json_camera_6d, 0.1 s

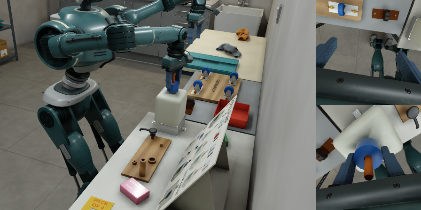R 63 -89 1274, -6 89 45, -67 30 -68, 48. L 174 -317 1456, -7 89 46, -40 40 -83, 110. Base. Camera 707, 7 -89 -46
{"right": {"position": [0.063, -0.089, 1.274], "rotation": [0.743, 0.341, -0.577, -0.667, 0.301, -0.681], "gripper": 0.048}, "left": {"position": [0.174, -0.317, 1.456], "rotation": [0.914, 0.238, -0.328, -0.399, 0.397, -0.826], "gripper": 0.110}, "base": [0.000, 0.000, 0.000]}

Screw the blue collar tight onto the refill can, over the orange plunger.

{"right": {"position": [0.063, -0.089, 1.274], "rotation": [0.342, 0.444, -0.828, -0.938, 0.111, -0.328], "gripper": 0.043}, "left": {"position": [0.173, -0.317, 1.456], "rotation": [0.914, 0.238, -0.327, -0.399, 0.397, -0.826], "gripper": 0.110}, "base": [0.000, 0.000, 0.000]}
